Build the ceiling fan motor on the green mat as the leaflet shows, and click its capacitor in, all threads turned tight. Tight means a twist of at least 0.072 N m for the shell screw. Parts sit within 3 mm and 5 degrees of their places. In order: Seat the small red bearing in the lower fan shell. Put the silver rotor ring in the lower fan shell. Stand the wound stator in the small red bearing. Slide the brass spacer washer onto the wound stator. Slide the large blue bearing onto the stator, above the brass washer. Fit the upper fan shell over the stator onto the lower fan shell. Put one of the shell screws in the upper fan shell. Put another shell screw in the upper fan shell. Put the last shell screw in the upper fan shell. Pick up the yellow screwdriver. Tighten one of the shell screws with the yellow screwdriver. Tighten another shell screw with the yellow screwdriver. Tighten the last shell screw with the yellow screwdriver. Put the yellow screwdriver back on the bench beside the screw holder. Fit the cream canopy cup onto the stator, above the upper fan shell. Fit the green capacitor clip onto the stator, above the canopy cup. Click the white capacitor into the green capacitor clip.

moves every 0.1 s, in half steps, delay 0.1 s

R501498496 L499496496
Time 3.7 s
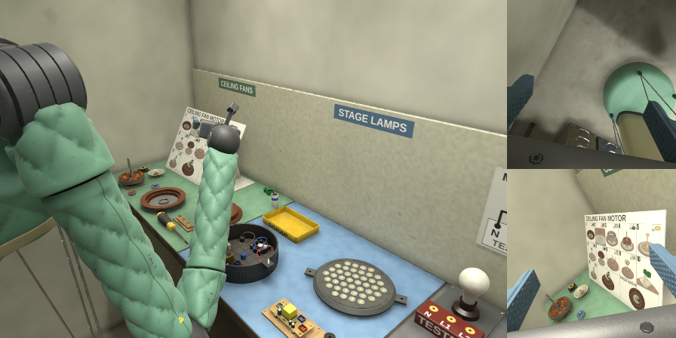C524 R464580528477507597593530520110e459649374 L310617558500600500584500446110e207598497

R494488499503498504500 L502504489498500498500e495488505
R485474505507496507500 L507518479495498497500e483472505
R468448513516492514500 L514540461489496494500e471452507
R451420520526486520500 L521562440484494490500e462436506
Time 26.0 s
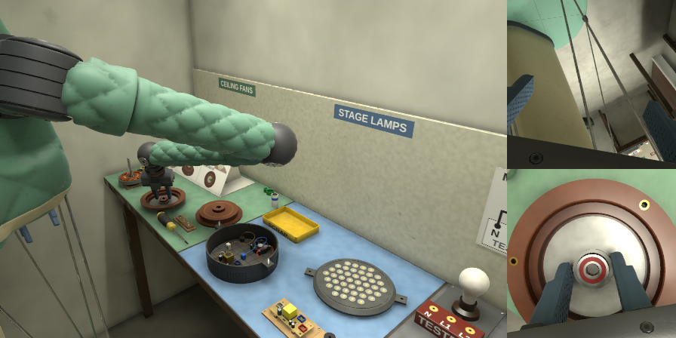C524 R408659554501595531600500497039e510577471 L313669510549574454586450510110e198612446

R499496492454500501500
R499496494460500502500
R499496494474500502476
R501496496488500500500
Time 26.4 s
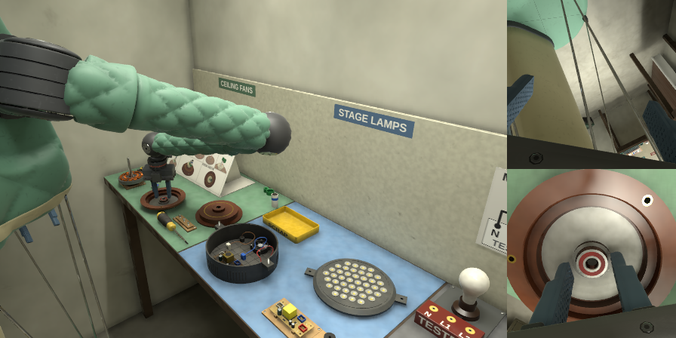C524 R407659553500600503600500496039e507573480 L313669510549574454586450510110e198612446

hold
R501498496500500500500
R499500496
R500504498
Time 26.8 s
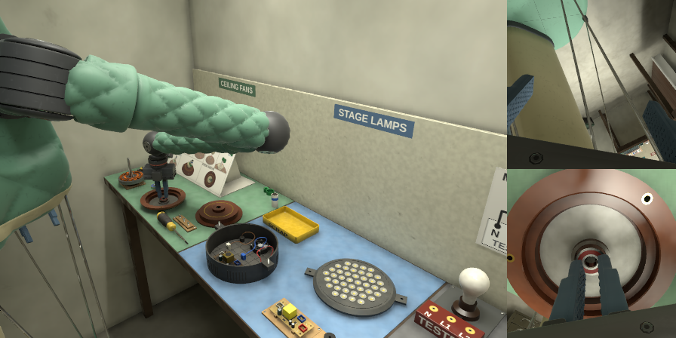C524 R407659553500600500600500497015e506572481 L313669509549574454586450510110e198612446

R500510500
R500514498
R499516496
R501524496
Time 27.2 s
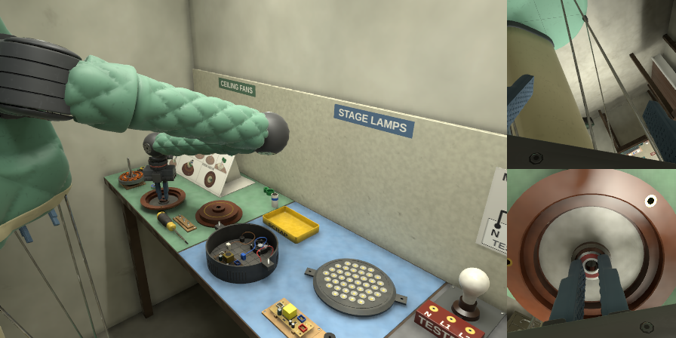C524 R407660553500600500600500497015e506573481 L313669509549574454586450510110e198612446

R501530496
R502526498
R501528496
hold
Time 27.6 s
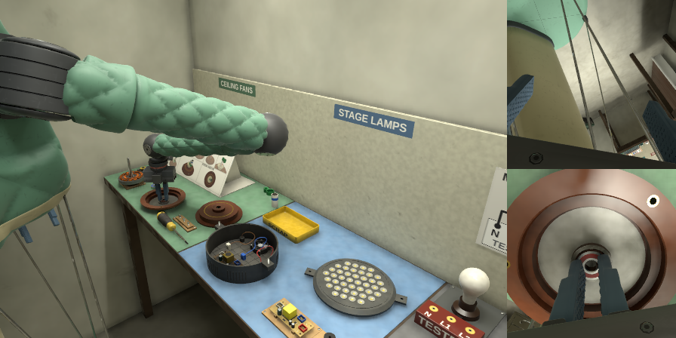C524 R407661553500600500600500497015e505574481 L313669509549574454586450510110e198612446

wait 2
R501516496
R501502496504500499536
R501474496514500500500
R501446496524500500500
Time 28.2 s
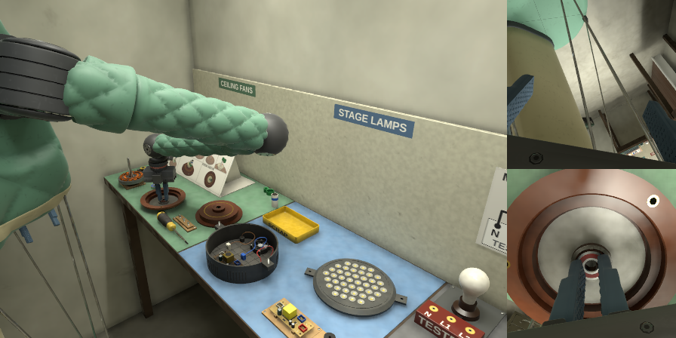C524 R407661553500600501600500497015e506574481 L313669510549574454586450510110e198612446

R501430496536500498500
R499432494544500497500
R499448496538500498500
R500466498526500500500
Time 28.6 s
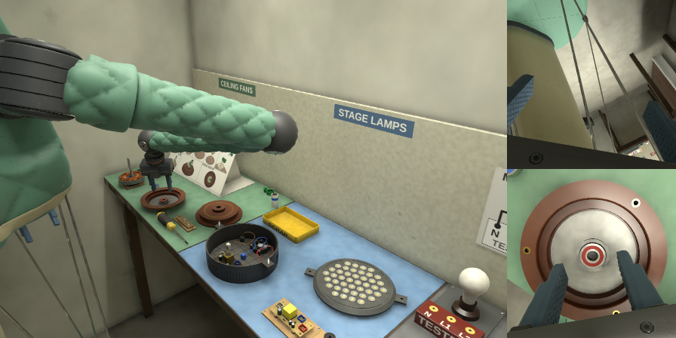C524 R407650553501597524600500497051e512570474 L313669509549574454586450510110e198612446

R500486500514500500500
R500496500
hold
hold
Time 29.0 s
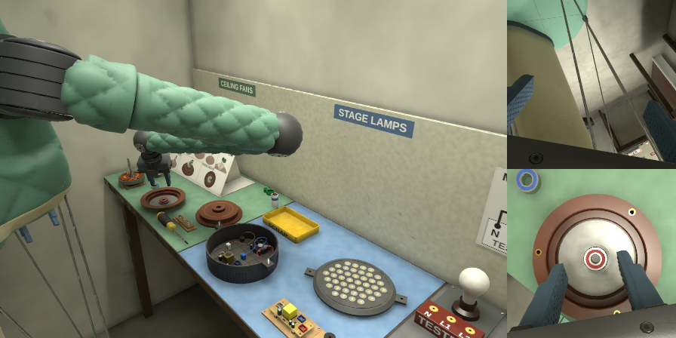C524 R407645553501593536600500497051e513571471 L313669510549574454586450510110e198612446

hold
hold
R501498496
R501500496
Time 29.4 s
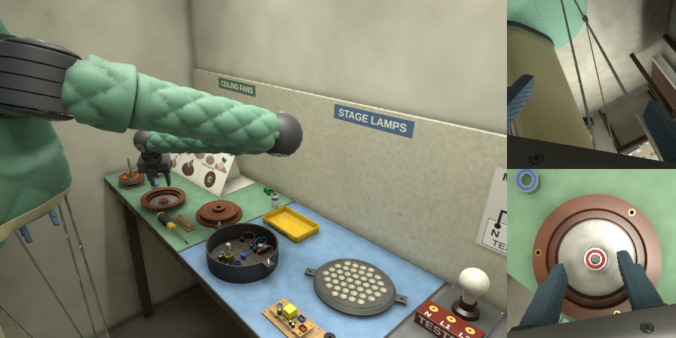C524 R407645553501593536600500497051e513571471 L313669509549574454586450510110e198612446

hold
hold
hold
R515496490500502500490
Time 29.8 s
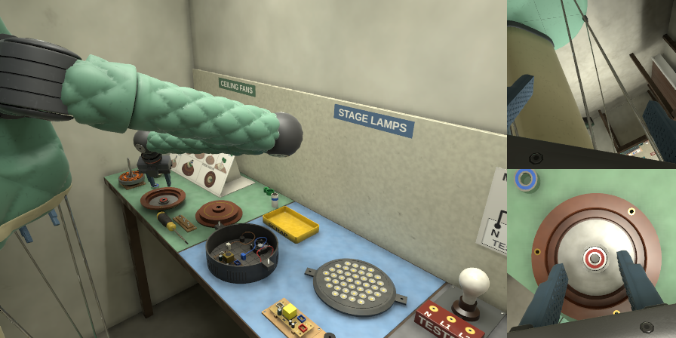C524 R407646553501593536600500497051e513571471 L313669510549574454586450510110e198612446

R531494481500506500500
R560492468500510500500
R582492456500514500500
R595490448500516500500
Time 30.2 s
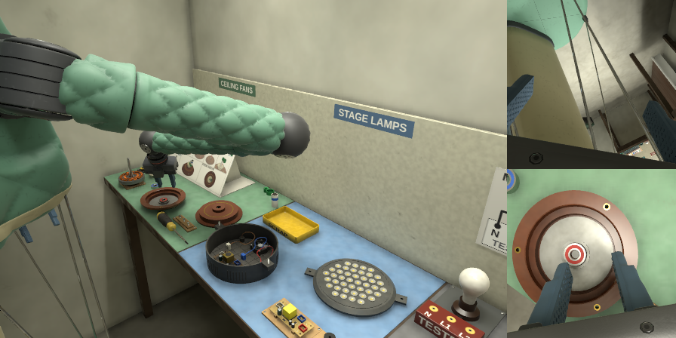C524 R416645548503593536600500491041e517569464 L313669510549574454586450510110e198612446

R597490446500518500500
R601490445500518500500
R600490443500518500500
R600488443500518500500
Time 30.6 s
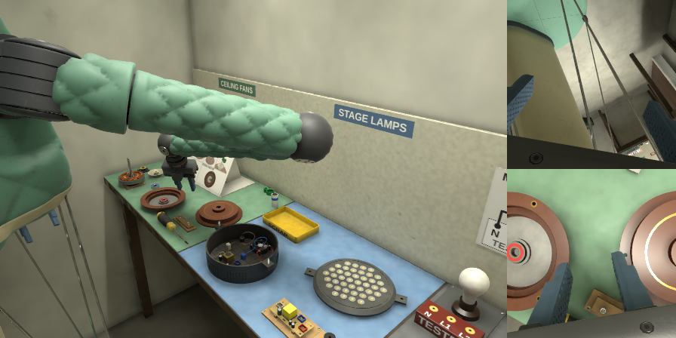C524 R437643537508593535598500479041e527564444 L313669509549574454586450510110e198612446

R596488444500518500500
R596490444500518500500
R598490442500518500500
R598488440498518500500
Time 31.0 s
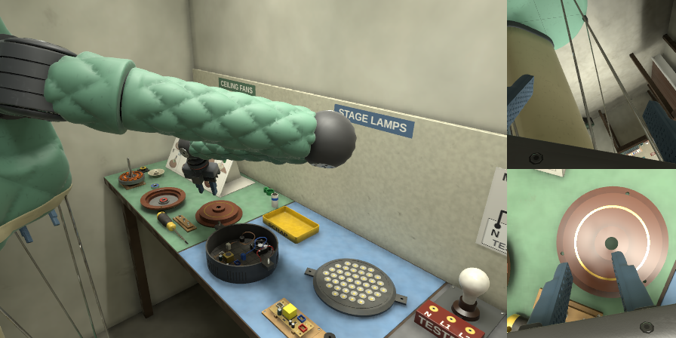C524 R458641526512593534594500466041e533557422 L313669509549574454586450510110e198612446

R594488440498518500500e508458410
R595490438500520498500
R591490439500520500500
R591490437500520500500
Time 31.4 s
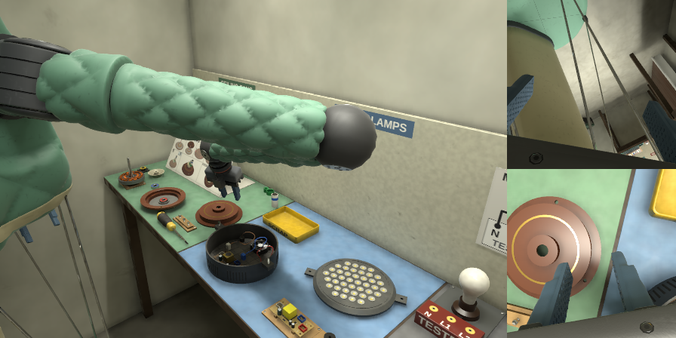C524 R479639513517593532589500453041e536548400 L313669509549574454586450510110e198612446

R591492435500518500500
R588494431500518498500
R586494429500520498500
R586496427500522500500
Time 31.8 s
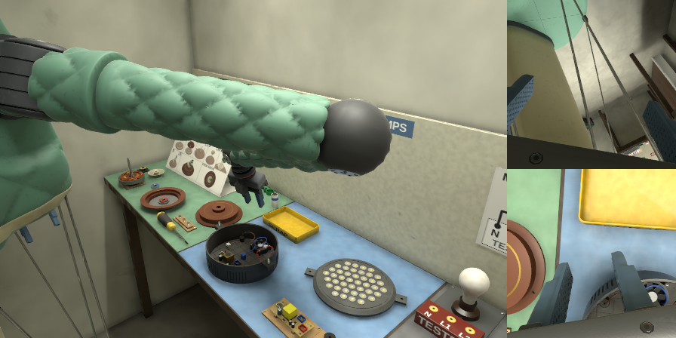C524 R498638499521593529581500442041e534541379 L313669509549574454586450510110e198612446

R584498428500520500500
R581498424500520500500
R577496423500520500500
R578496417498522500500
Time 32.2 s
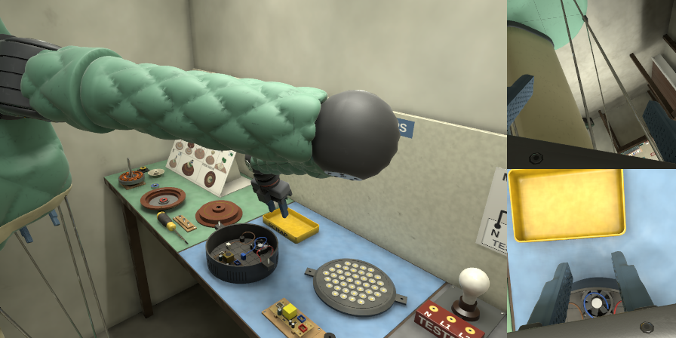C524 R517638484524594526571501430041e529534361 L313669509549574454586450510110e198612446

R574496417498522498500
R569496414500522498500
R567498412500522500500
R564498407500522500500e466472439
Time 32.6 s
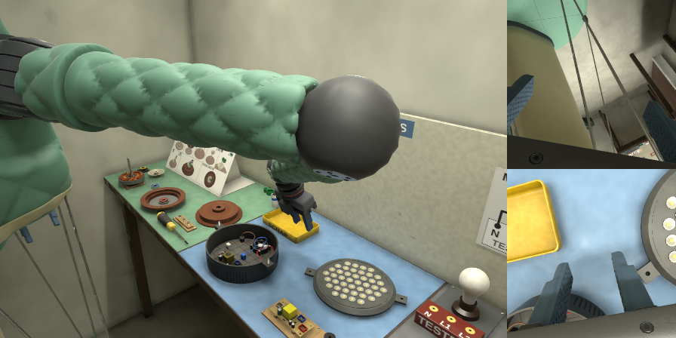C524 R533638466528594521559500420041e523527347 L313669509549574454586450510110e198612446

R560496405500524500500e464476439 Le500506502
R555496404500524500500
R552494405500522500500
R548500395498522500500
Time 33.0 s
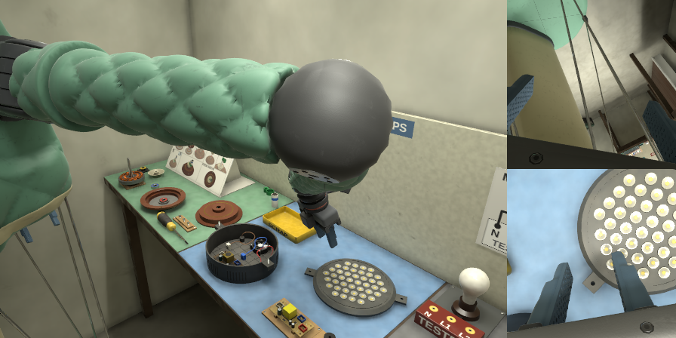C524 R546638447531594516545501411041e516521334 L313669509549574454586450510110e198613447

R546498395500524498500e459476448
R542496394500524498500
R536496395500522500500
R533500389498524500500
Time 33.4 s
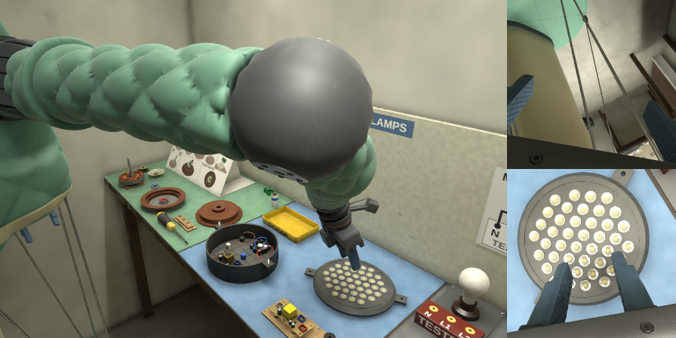C524 R556638425533594511529500404041e507515323 L313669509549574454586450510110e198613447

R529504392500524500500e461478460
R527508392500522500500e464484465
R523512391500522500500e467480469
R516518388498522500500e469482473
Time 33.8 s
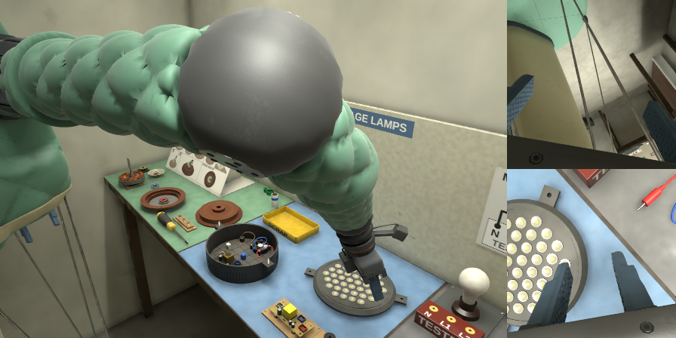C524 R563640402534594505513500401041e499509314 L313669509549574454586450510110e198612447

R515516390500522500500e470484475
R512518389500522500500e470486475
R512516389500522500500e472488478
R509516391500522500500e479488485
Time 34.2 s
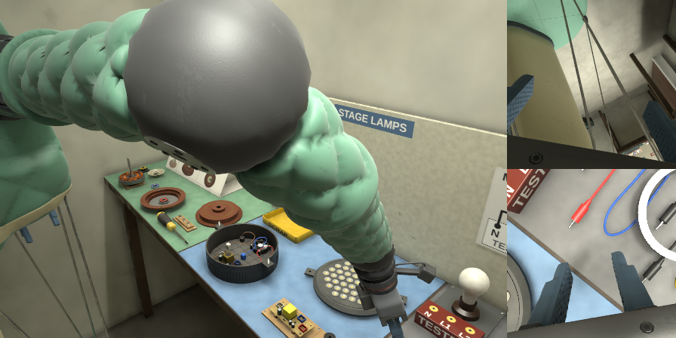C524 R566645378534594499497501400041e492506308 L313669509549574454586450510110e198612447

R507518390498522500500e482490487
R507518390498522498500e482492487
R505518394500522500500e484496488
R503516394500520500500e484496488
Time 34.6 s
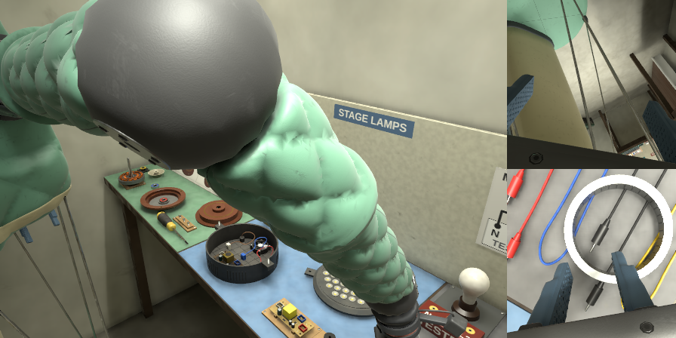C524 R569649355534594493481500402041e488503305 L313669509549574454586450510110e198612447

R503514402500518500500e489496492
R500510427500514500500e493498495
R501504453500510500500e498500498
R499500480e500500500
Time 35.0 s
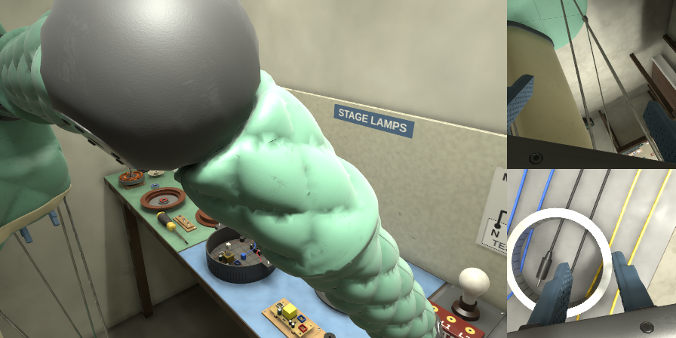C524 R570653336532594490469501405041e484502302 L313669509549574454586450510110e198612447

R499498494e502502502
hold
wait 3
R499496504
R497496509
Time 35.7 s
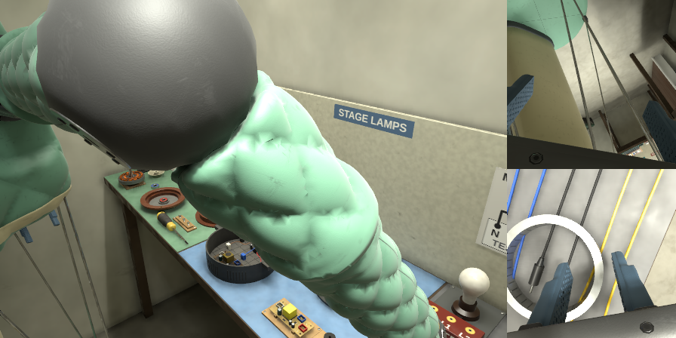C524 R570653334532594490468501405041e484502302 L313669509549574454586450510110e198612447

hold
hold
hold
R498502500
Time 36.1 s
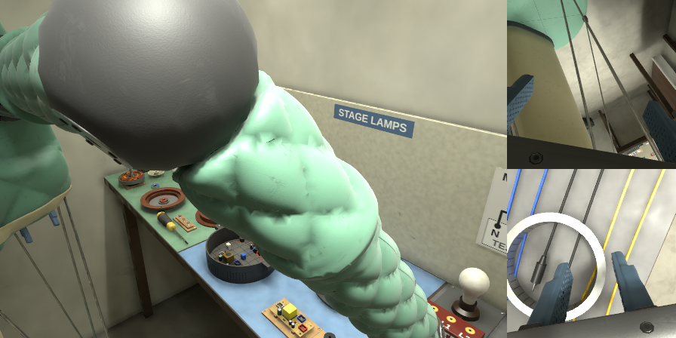C524 R569653335532594490468501405041e484502302 L313669509549574454586450510110e198612447

R497508496
R497516494
R497524492
R499528492498500500500
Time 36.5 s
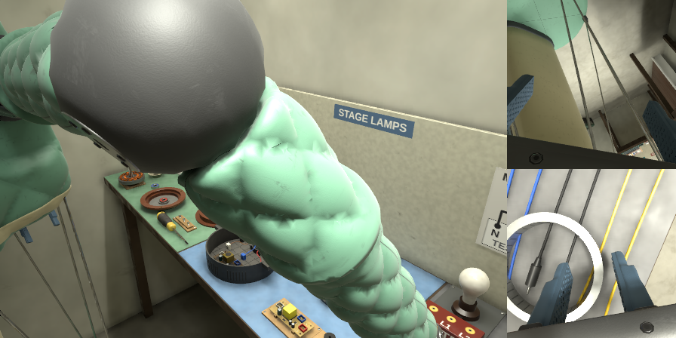C524 R569656334532594490468501405041e485503303 L313669509549574454586450510110e198612447

R501526496e515522508
R502520498
R502510498
R500504500
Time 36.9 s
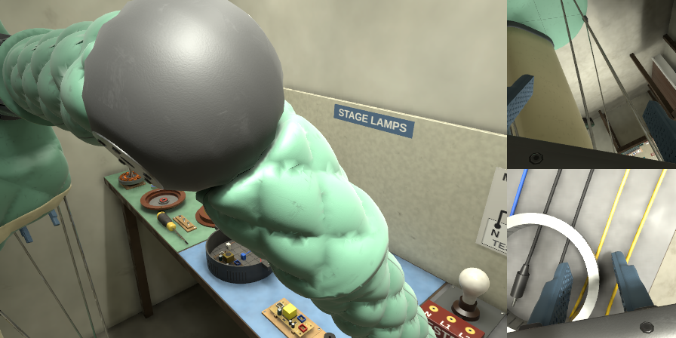C524 R570661333532594489468500405041e488507304 L313669509549574454586450510110e198612447

hold
hold
R498496502500500498460
hold
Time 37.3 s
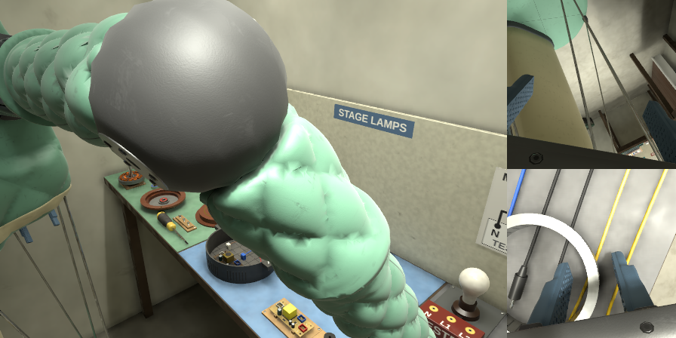C524 R570662333532594489468500405041e489507305 L313669509549574454586450510110e198612447

hold
hold
hold
hold
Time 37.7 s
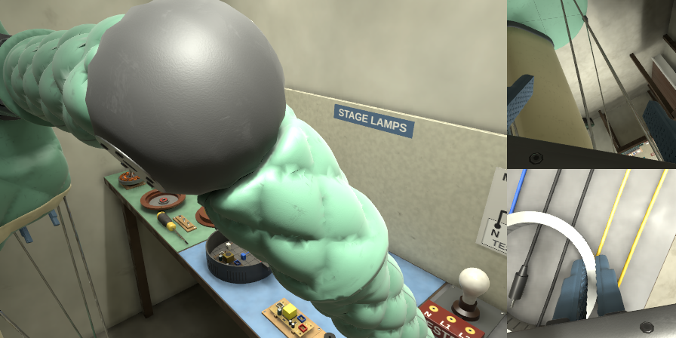C524 R570662333533594489468500405011e488507304 L313669509549574454586450510110e198612447

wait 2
R498488500
R498474500
R498450502
R498428502e467464481
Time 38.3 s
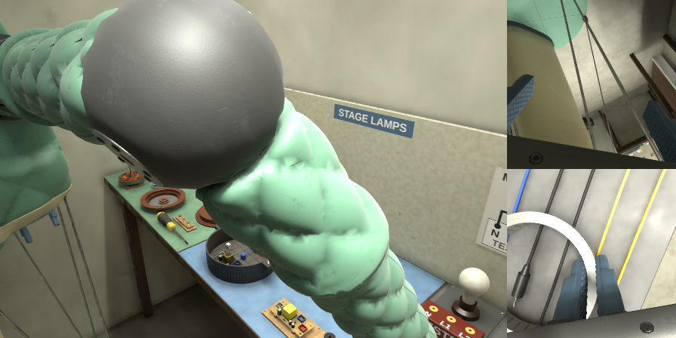C524 R570659333532594488468499405010e488506304 L313669509549574454586450510110e198612447

R496404501502502500500e456454477
R496392503e452448477
R496392511502498500500e454448481
R495406521502494500500e464458488
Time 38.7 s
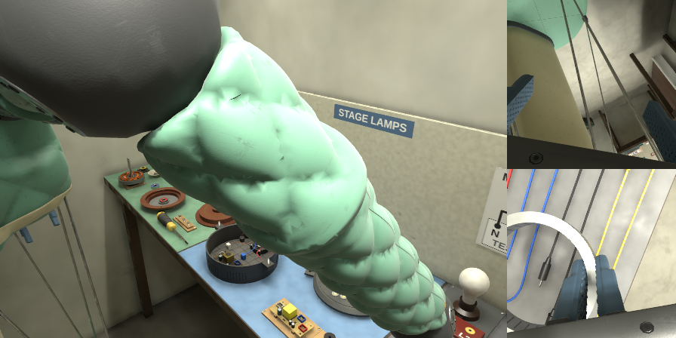C524 R570640333532594488467499405010e479496300 L313669509549574454586450510110e198612447

R492426540502490498500e474472492
R487448561502486498500e485482496
R483468584502482500500e503494504
R479482597502478500500e513506508
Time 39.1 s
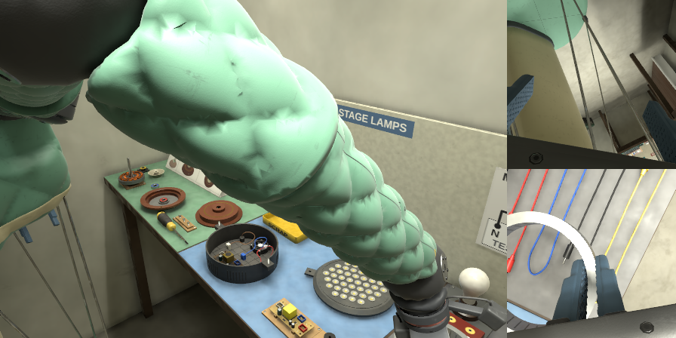C524 R568626343533594491476500403010e473489298 L313669509549574454586450510110e198612447

R477492607502474500500e522510513
R476494613504474499500e524514512
R473496612504474499500e529514516
R471494610504474499500e531518517
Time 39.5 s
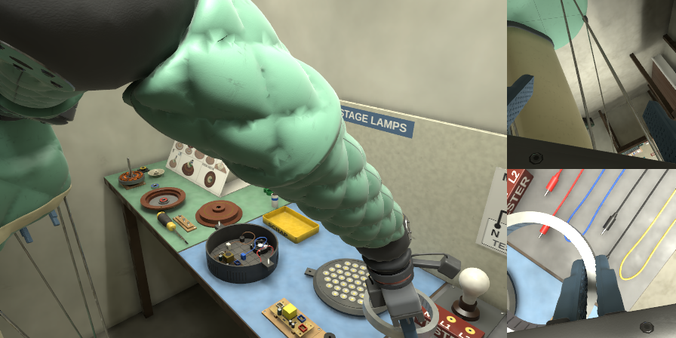C524 R563625365534594498494500400010e477490300 L313669509549574454586450510110e198612447

R469496608502474500500e531520515
R467496611502474500500e536522521
R467494609504474499500e536522523
R465494609504472499500e536524523
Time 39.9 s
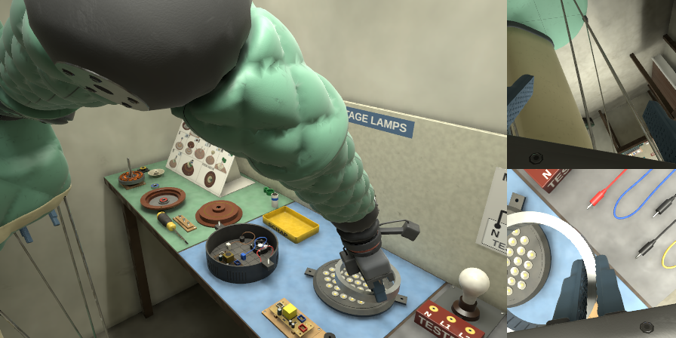C524 R556626388534594505513500401010e483494304 L313669509549574454586450510110e198612447

R465494607504472499500e539524526
R461496608502472500500e541526528
R457496608502474502500e544528531
R456494604504474501500e542528534
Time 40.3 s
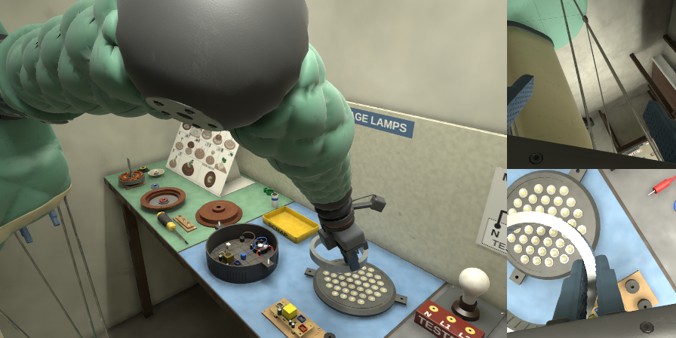C524 R549626411532594512533501406010e492499309 L313669509549574454586450510110e198612447

R454494605504474501500e542530534
R451494601502474500500
R448494604502472500500
R447494600504472501500
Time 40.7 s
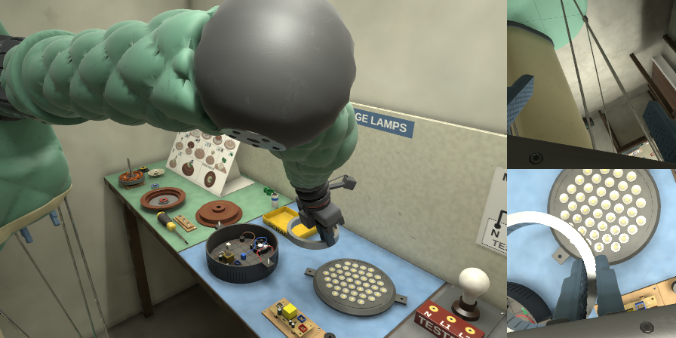C524 R539625433529594519550502414010e502506317 L313669509549574454586450510110e198613447

R445494598504474501500
R443494596502474502500
R438496595502474502500
R436494593504474501500
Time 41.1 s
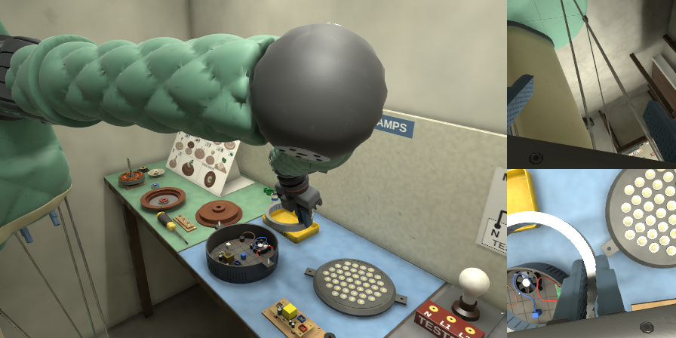C524 R528625453524594524566503425010e511513328 L313669509549574454586450510110e198612447

R434494594504474501500
R432494592502474502500
R429494588502474502500
R429494586502474502500
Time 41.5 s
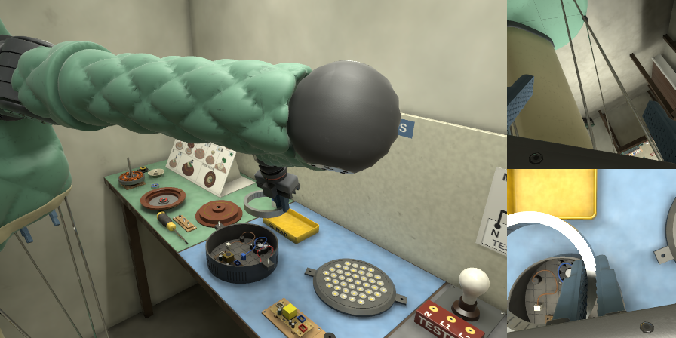C524 R514626473518594529579504439010e521522342 L313669509549574454586450510110e198612447

R427494585502474502500
R425494587503474504500e534546588
R424494583503474504500
R422492583502474502500
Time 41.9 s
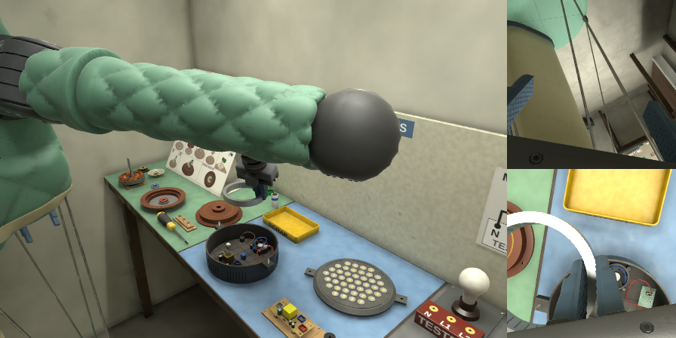C524 R499625491511594533590505456010e528533358 L313669509549574454586450510110e198612446

R419496576502476502500
R419494578502476502500
R417494576502476502500
R417494576503476504500e513538605
